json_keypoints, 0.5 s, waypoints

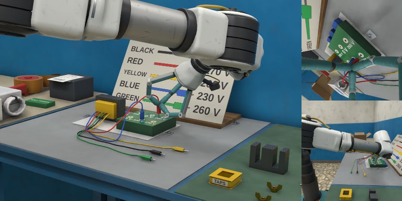R 678 9 68, 1 70 -71, -96 -19 -21, 2, tips 0 -6 167, 6 4 165, -7 6 169. Camera -419 -819 432, 77 59 -24, 61 -79 2
{"arm": {"points": [676.2, -75.7, 153.5, 688.4, 10.8, 70.5, 667.6, 6.7, 66.0], "thumb": [0.0, -5.6, 166.8], "index": [5.8, 3.6, 165.3], "middle": [-7.5, 5.7, 168.7]}}

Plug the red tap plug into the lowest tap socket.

{"arm": {"points": [670.8, -69.6, 148.6, 684.8, 16.1, 65.2, 665.8, 12.4, 60.5], "thumb": [0.0, -3.3, 165.9], "index": [5.8, 3.6, 166.3], "middle": [-3.0, 1.5, 165.5]}}
